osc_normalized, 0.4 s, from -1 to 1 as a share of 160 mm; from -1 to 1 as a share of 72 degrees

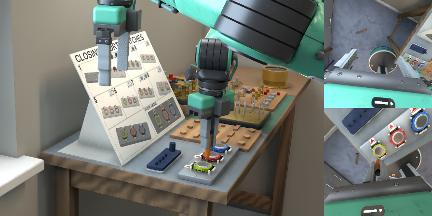R 470 -38 92, 0 0 -100, -61 -79 0, 11. L 629 217 309, 0 0 -100, 0 -100 0, 110. Base. Camera 373 1141 545, 17 -94 -30, -98 -19 4

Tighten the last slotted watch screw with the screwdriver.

[-0.011, -0.007, -0.007, 0.002, 0.004, -0.633, 1.00, 0.000, 0.000, 0.000, 0.000, 0.000, 0.000, -1.00, 0.000, 0.000, 0.000]
